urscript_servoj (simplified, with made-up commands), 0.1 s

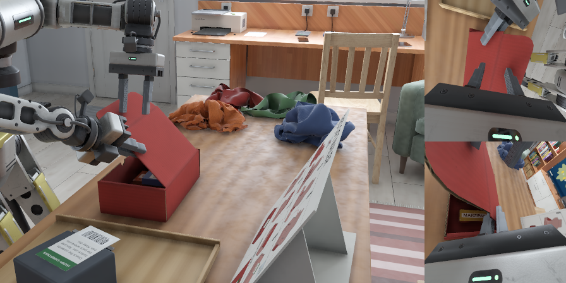R joints 80 85 -113 128 49 -4 -31, 401 -206 147, 60 63 -48, 72 -17 67, 6. L joints 86 -2 -79 83 89 -86 -21, 386 -137 219, -6 -25 -97, -97 25 0, 43. Torso joints 418. Base. Camera 579 -1168 534, -2 93 -35, 100 2 1
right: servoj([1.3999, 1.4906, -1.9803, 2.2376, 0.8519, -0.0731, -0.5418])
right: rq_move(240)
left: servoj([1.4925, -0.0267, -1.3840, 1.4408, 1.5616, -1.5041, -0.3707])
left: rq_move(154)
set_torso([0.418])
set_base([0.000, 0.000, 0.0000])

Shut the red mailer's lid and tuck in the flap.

right: servoj([1.4028, 1.4905, -1.9779, 2.2321, 0.8629, -0.0731, -0.5314])
right: rq_move(255)
left: servoj([1.4612, -0.0244, -1.4068, 1.4470, 1.5415, -1.4836, -0.3776])
left: rq_move(131)
set_base([0.000, 0.000, -0.0002])
